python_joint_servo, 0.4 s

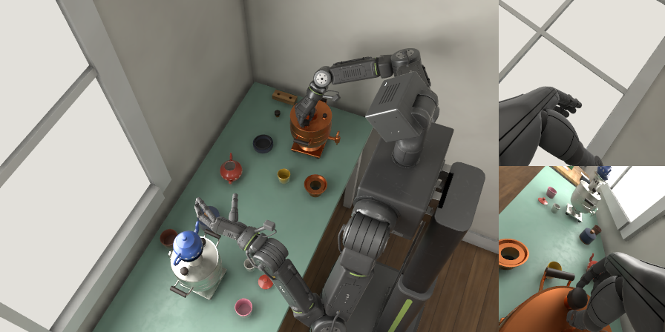R joints 33 67 -54 88 105 -50 -64, 461 -333 230, -1 0 -100, 44 90 0, 19, tips 9 17 104, 15 59 105, 5 38 58, -8 35 52, -18 33 46. L joints 0 29 28 144 46 -46 81, 453 276 639, 68 -73 2, -70 -65 -30, 81, tips 13 10 103, 18 -89 104, 3 -90 105, -11 -90 102, -24 -88 86. Torso joints 923. Base. Camera 15 737 1748, 31 -44 -84, -89 -45 -9
right.servo_j([0.568, 1.163, -0.945, 1.535, 1.835, -0.864, -1.113])
right.gripper.move(0.019)
right.move_thumb(0.009, 0.017, 0.104)
right.move_index(0.015, 0.059, 0.105)
right.move_middle(0.005, 0.038, 0.058)
right.move_ring(-0.008, 0.035, 0.052)
right.move_little(-0.018, 0.033, 0.046)
left.servo_j([-0.003, 0.513, 0.491, 2.514, 0.802, -0.807, 1.406])
left.gripper.move(0.081)
left.move_thumb(0.013, 0.010, 0.103)
left.move_index(0.018, -0.089, 0.104)
left.move_middle(0.003, -0.090, 0.105)
left.move_ring(-0.011, -0.090, 0.102)
left.move_little(-0.024, -0.088, 0.086)
torso.move(0.923)
base.move(0.000, 0.000, 0.000)

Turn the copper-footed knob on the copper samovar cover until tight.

right.servo_j([0.568, 1.163, -0.945, 1.536, 1.834, -0.864, -1.112])
right.gripper.move(0.002)
right.move_thumb(0.002, 0.031, 0.103)
right.move_index(0.024, 0.045, 0.104)
right.move_middle(0.005, 0.038, 0.057)
right.move_ring(-0.008, 0.035, 0.053)
